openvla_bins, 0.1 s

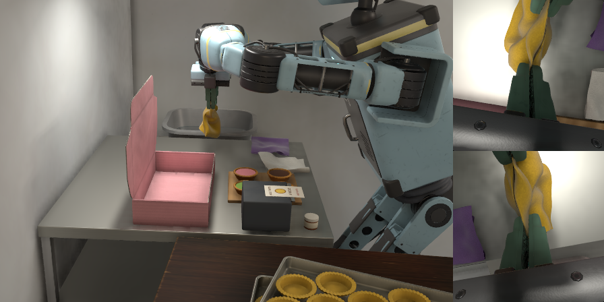R -44 -158 1622, -3 100 9, -100 -3 2, 3. L -47 -141 1549, -1 82 58, 100 3 -3, 2. Base. Camera 580, 3 -94 -35

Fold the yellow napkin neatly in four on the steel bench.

129 122 127 128 128 128 4 130 122 127 129 128 129 1 128 128 128
